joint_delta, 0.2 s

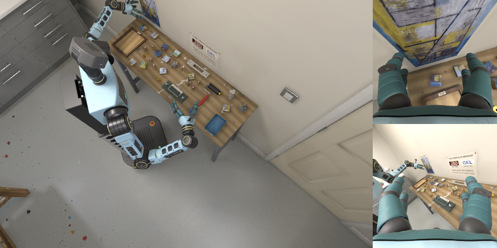R joints -1 28 17 115 113 -84 52, 417 -181 1143, 20 98 -7, 90 -21 -38, 112, tips 19 -66 131, 19 66 131, -19 66 131, -19 -66 131. L joints -33 45 58 83 82 -57 50, 362 704 1006, 76 14 -63, 18 -98 0, 112, tips 19 66 131, 19 -66 131, -19 -66 131, -19 66 131. Torso joints 784. Base. Camera 316 -691 2324, 6 32 -95, 94 -33 -5

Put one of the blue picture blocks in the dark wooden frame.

L501486491502498510491495t500494502i500509503m500509503r500491503
